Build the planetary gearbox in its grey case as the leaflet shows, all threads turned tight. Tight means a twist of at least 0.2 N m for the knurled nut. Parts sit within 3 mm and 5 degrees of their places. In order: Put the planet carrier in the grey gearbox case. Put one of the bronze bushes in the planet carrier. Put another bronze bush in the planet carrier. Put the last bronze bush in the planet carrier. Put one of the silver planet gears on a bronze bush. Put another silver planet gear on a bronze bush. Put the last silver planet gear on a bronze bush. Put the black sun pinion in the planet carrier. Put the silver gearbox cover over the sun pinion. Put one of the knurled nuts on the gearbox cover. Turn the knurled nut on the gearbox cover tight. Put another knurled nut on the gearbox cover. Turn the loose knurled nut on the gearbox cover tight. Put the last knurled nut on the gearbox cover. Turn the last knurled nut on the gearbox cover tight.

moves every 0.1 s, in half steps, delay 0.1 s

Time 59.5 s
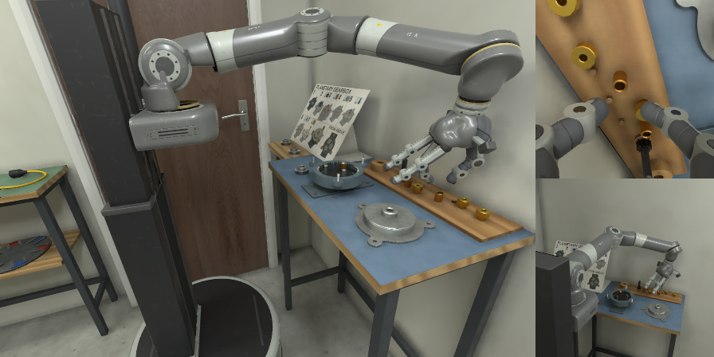C524 R607576401501597522401499511031t500472676i530623658m500526678r470625657e531488445

R499514503
hold
hold
R501498502
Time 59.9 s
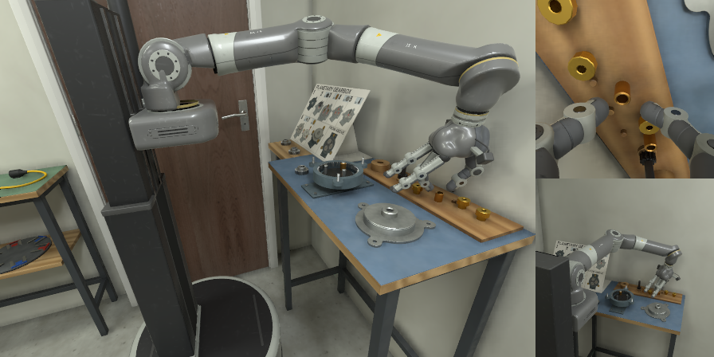C524 R607580401502598522401499511031t500472676i530623658m500526678r470625657e531489445

hold
hold
R500498500
hold
hold
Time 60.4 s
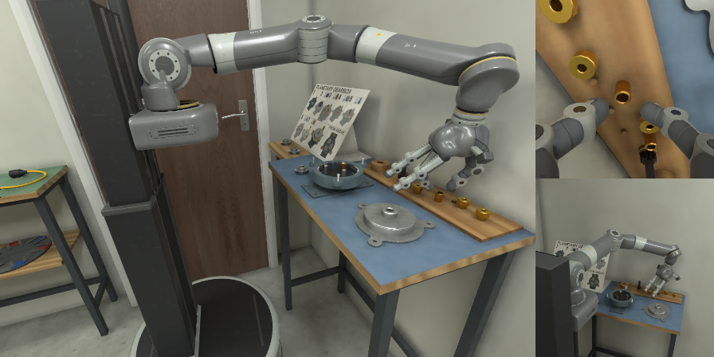C524 R607579401502598522401499511031t500472676i530623658m500526678r470625657e531489445

hold
R500512500
R502522499501500497500
R502522499
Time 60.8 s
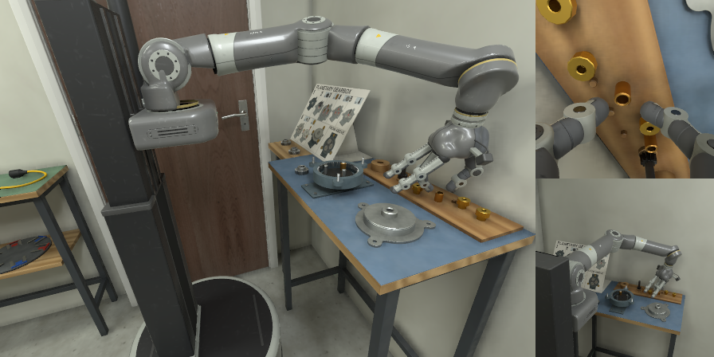C524 R608582401503597522401500511031t500472676i530623658m500526678r470625657e531490445

R500518500
R499514498
R499510498
R500506500
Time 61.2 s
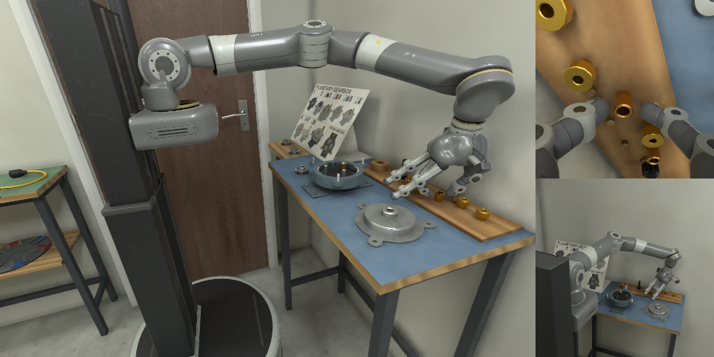C524 R608585401503597522401501511031t500472676i530623658m500526678r470625657e531492445

hold
hold
Rt500504500m500496500
Rt500510500m500489500
Rt500502499i500501499m500496499r500499501
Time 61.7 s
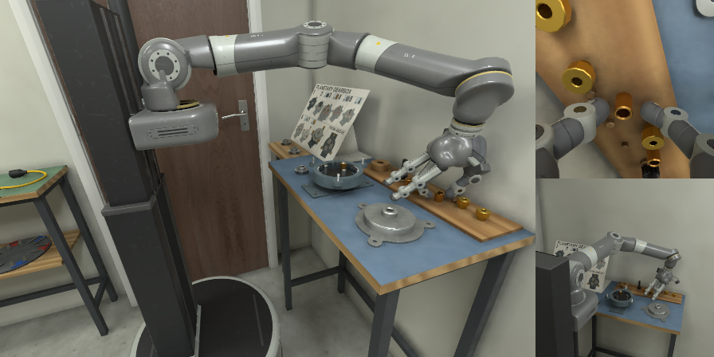C524 R608585401503597522401501511027t500474676i530623658m500524678r470625657e531492445

Rt500506498i500498502m500491497r500494505
Rt500503500i500502498m500497500r500500499
Rm500502501r500502498
Rt500499500i500502498m500499500r500503498
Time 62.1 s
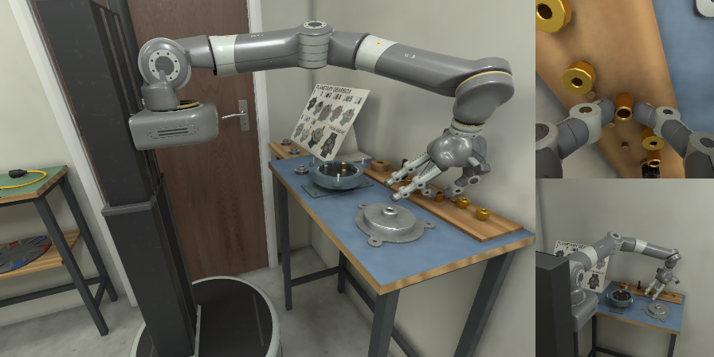C524 R608585401503597522401501511016t500479675i530622659m500518677r470622659e531492445

Rt500503499i500499501m500493497r500497503
R500498500t500505497i500494505m500488495r500493506
R500484500i500492507r500493506
R500464500t500507498i500491507m500490497r500492506
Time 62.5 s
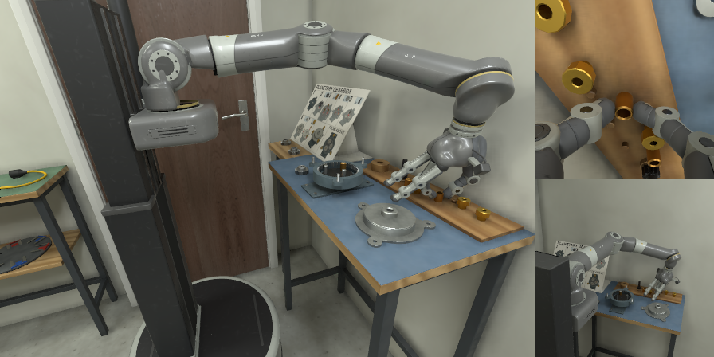C524 R608585401503597522401501511014t500479675i530619662m500516676r470620661e531491445

R496446502i500492506r500492506
R489434506r500492506
R469428515t500507498i500497502m500489496r500492505
R449430523501498502500r500492505
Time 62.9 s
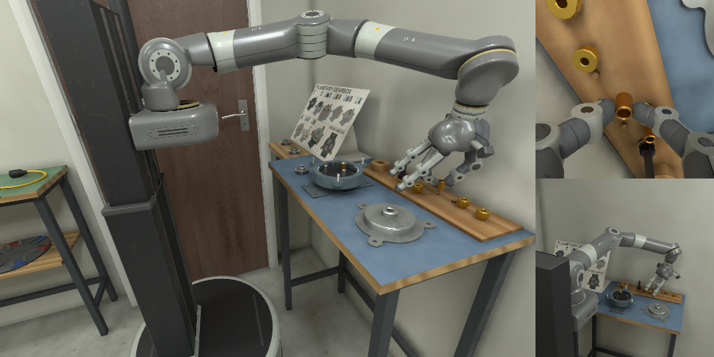C524 R606572402504597522401501512014t500479675i530610669m500517677r470611668e529481450

R429448532501490502500r500493504e471456568
R416470539500484500500r500493504
R409488543499484503500
R407496542499486503500i500499501r500496502
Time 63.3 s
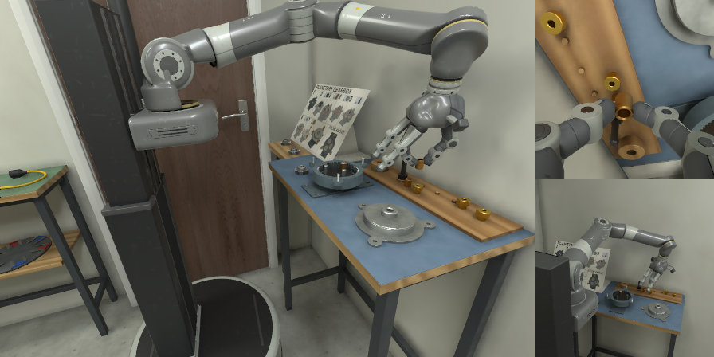C524 R590562410503597523400502504013t500480675i530608670m500517677r470602674e521472467

R407500542501486502500
R406502545499486503500r500498501e456490570
R406502545499486503500e453494569
R409502543499488503500i500502499r500498501e454494562
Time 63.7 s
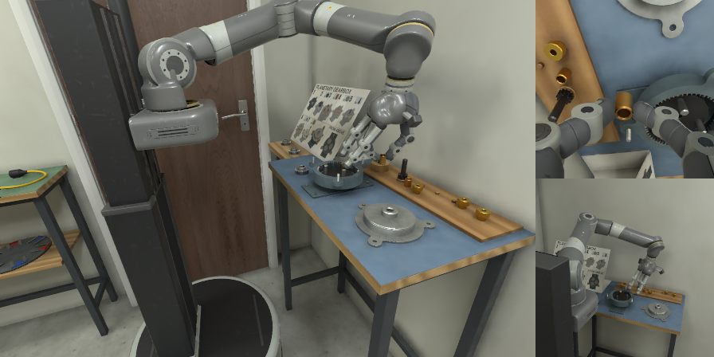C524 R569562420500597522400502494013t500480675i530606672m500517677r470599675e511469483

R419504535501488502500e459496550
R434512529501490502500
R458526519499494503500
R481532508
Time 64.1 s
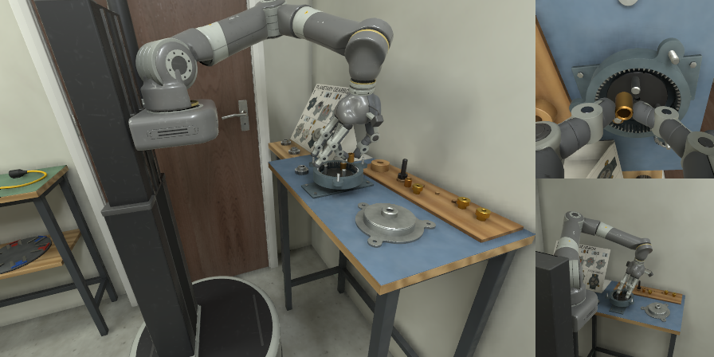C524 R553564427499597522401502486013t500480675i530608670m500517677r470597676e504469493

R496522502
R500508500501500502500
hold
hold
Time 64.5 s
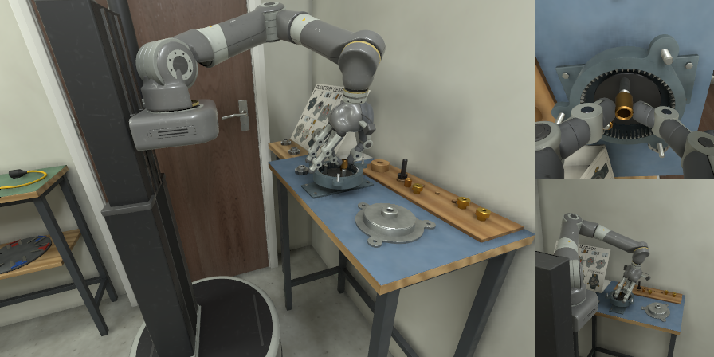C524 R551568428497597522401501486013t500480675i530608670m500517677r470597676e504471493

hold
R501502497499500503500
R501504497
R500508500
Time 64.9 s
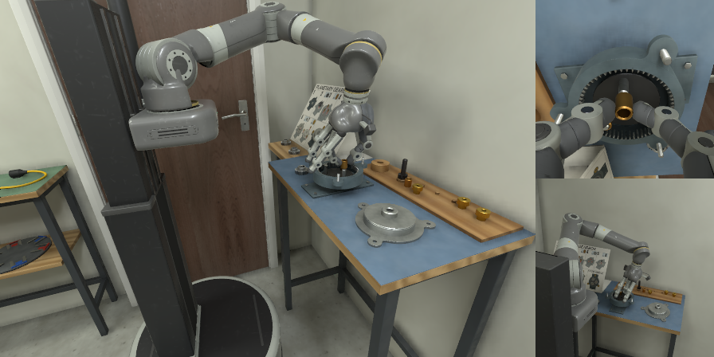C524 R551569428496597522401499485013t500480675i530608670m500517677r470597676e505471492

R500510500
R500510500
R500510500
R500510500
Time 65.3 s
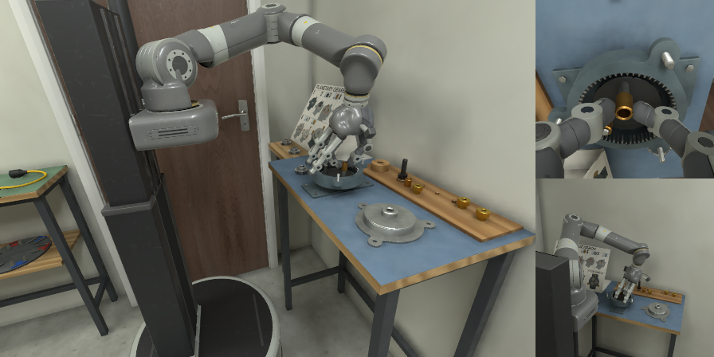C524 R551571428496597522401499485013t500480675i530608670m500517677r470597676e505472492

R499508498
R499508498
R500510500
R500510500
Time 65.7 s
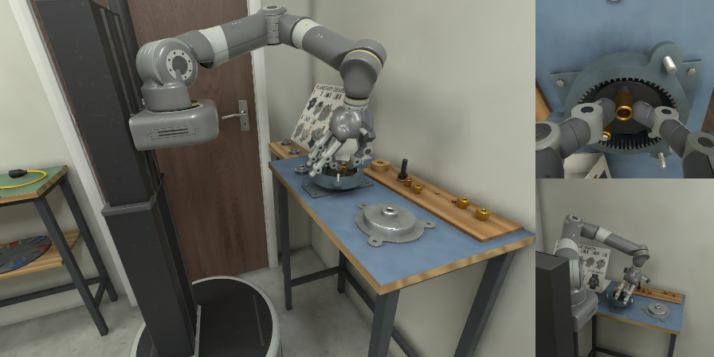C524 R551573428496597522401499485013t500480675i530608670m500516677r470597676e506474492

R500510500
R500510500
R500510500
R500510500
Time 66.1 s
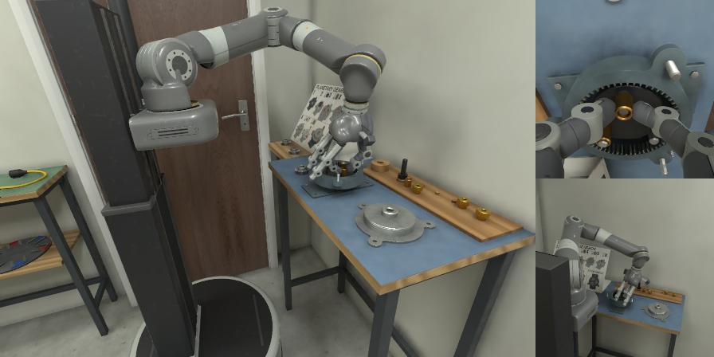C524 R551575428496597522401499485013t500480675i530608670m500516677r470597676e506475492

R500508500
R500504500
hold
hold
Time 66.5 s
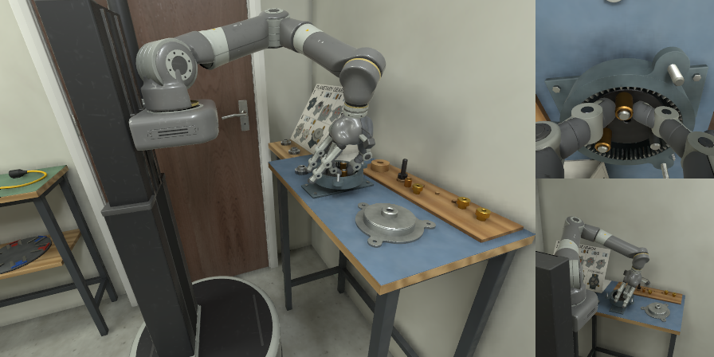C524 R552577428496597522401499485013t500480675i530608670m500516677r470597676e506476492

hold
R499500498
R497502499
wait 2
Rt500506498m500492497r500499500
Rt500502499m500497499
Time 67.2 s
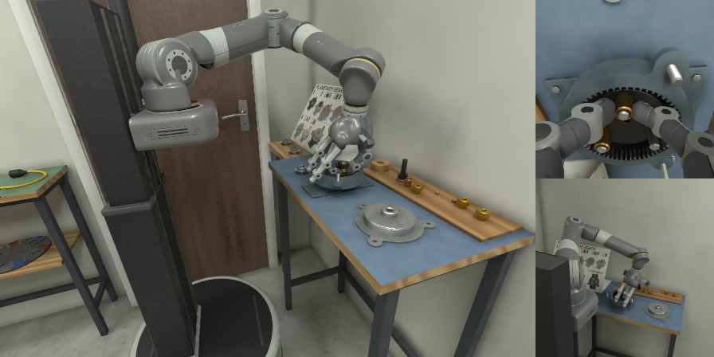C524 R551577428496597522401499486013t500480675i530608670m500516677r470597676e506476492

Rt500499500m500501500r500501500
Rt500498500m500502500r500501500
Rt500498500m500502500
hold
R500496500t500499500m500501500
R500484500e496498505
